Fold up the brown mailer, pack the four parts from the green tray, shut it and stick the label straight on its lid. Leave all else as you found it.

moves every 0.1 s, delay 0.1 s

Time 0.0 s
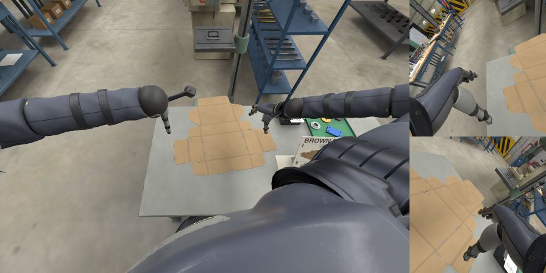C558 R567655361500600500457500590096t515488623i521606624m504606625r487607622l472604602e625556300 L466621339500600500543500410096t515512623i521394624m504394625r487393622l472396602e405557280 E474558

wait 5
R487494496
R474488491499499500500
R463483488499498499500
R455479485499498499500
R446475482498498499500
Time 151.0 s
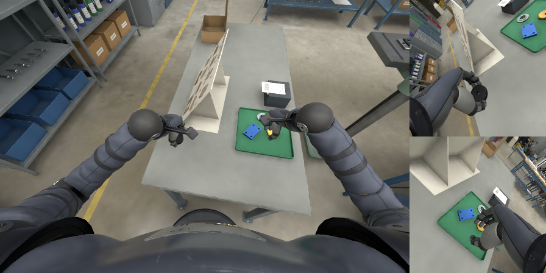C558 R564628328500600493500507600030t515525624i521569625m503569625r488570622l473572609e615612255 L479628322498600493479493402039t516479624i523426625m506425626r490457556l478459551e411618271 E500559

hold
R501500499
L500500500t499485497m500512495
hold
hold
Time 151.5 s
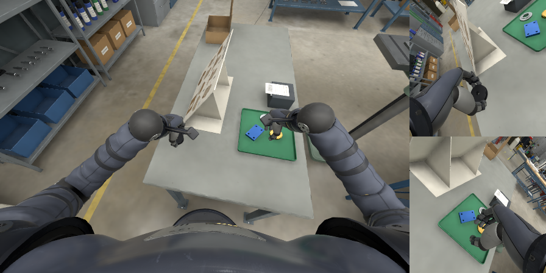C558 R564628328500600493500507600030t515525624i521569625m503569625r488570622l473572609e615612255 L479628322498600493479493402039t515479624i523426625m506425625r490457556l478459551e411618272 E500559

hold
hold
Rt500498501i500502501m501499500
Rt500490502i499512502m501490494r500494497l500498499
Rt500477502i497523502m501478477r501480484l503484494
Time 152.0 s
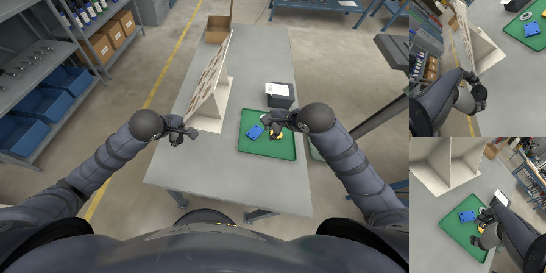C558 R564628328500600493500507600032t515523625i521571626m504568625r488570622l473572609e615612255 L479628322498600493479493402039t515479624i523426625m506425625r490457556l478459551e411618272 E500559

Rt500470499i495530498m501478462r502471464l506469477
Rt500474496i498524496m499487460r502479456l506471461
Rm501495474r501491465l502486461
Rt500493498i497505498r500500481l500498477
Rm501500496l499502492
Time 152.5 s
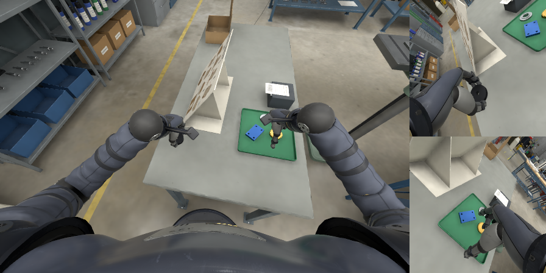C558 R564628328500600493500507600070t515489623i518605624m505544577r490539572l479538566e615612254 L479628322498600493479493402039t515479624i523426625m506425625r490457556l478459551e411618272 E500559

Rr500501497l500500496
Rm500500499r500500498l501500498
R501501502500498500500t500511502i500489502l501500498
R504504510501492500500t500516501i500483499
R507508519501486501500t500514499i500485497l500500499
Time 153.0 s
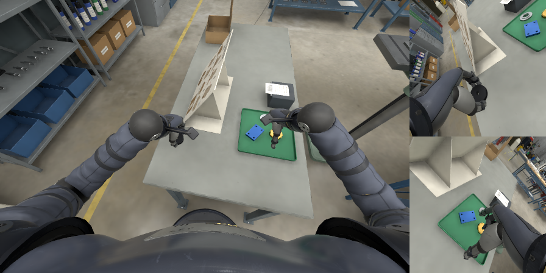C558 R565629330500600494494506600057t515497625i515594625m506544574r490540566l479539560e616611255 L479628322498600493479493402039t515479624i523426625m506425625r490457556l478459551e412618272 E500559

R510511526501481501500t500510494i500488488
R513514531501477501500t500510488i501488484
R515516536502472501500t501511484i501490487
R516517540503470501500t501510488i501497494
R517517542503469502500t500505493i500498499
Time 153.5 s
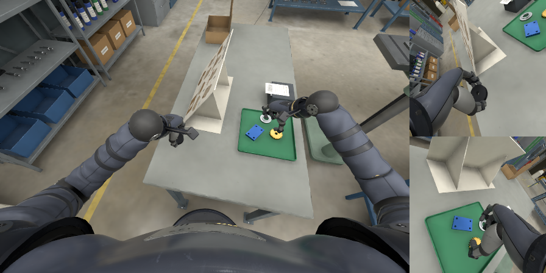C558 R572637348501600496451504587030t516516609i516576608m506544574r490540566l479539560e619605261 L479628322498600494479493402039t515479624i523426625m506425625r490457556l478459551e411618272 E500559

R516517541502469502500t499500500i500499500
R514516537502472501500t500501499i501496499m500500499r500500499l500500499 Lt501485497
R512513532502476501500i500499500m500499500r500500501
R510510526502481501500m501500500
R507507519502486500500m500500501r500500501l501500500
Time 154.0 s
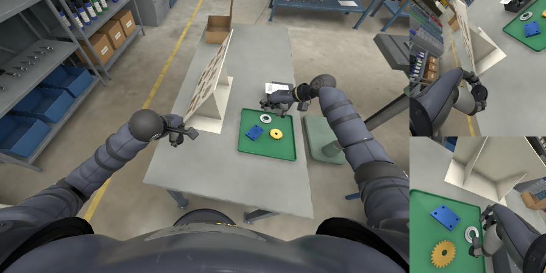C558 R579644366500600498417501556026t516518606i517574607m506543574r490540566l478539559e613602276 L479628322498600493479493402039t516479624i523426625m506425625r490457556l478459551e411618272 E500559

R503504509502492500500i500501500
hold
hold
Rm500500499
hold
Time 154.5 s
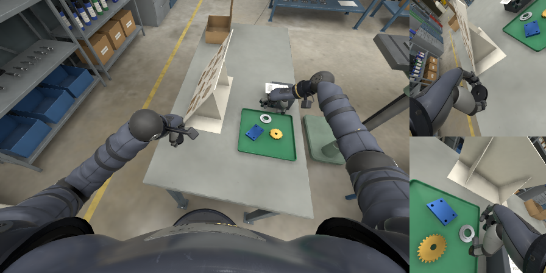C558 R580646370500600500412500547026t516518606i516575607m506544574r490540566l479539559e609601283 L479628322498600493479493402039t516479624i523426625m506425625r490457556l478459551e411618272 E500559

hold
R501512501
R502524503
R501529503
R501527502
R500523500
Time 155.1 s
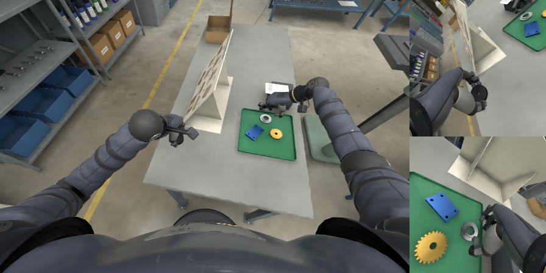C558 R580656371499600500412500548026t516518606i516575607m506544574r490540566l479539559e605603284 L479628322498600493479493402039t516479624i523426625m506425625r490457556l478459551e411618272 E500559

R500518499
R500510500
hold
hold
hold
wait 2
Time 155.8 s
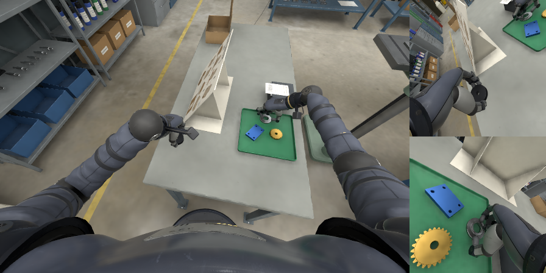C558 R581662371500600500412500548026t516518606i516575607m506544574r490540566l479539559e603604285 L479628322498600493479493402039t516479624i523426625m506425625r490457556l478459551e412618272 E500559

R501500499
hold
Ri500500501
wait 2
Rt500504500i500495500
hold
Ri501495500
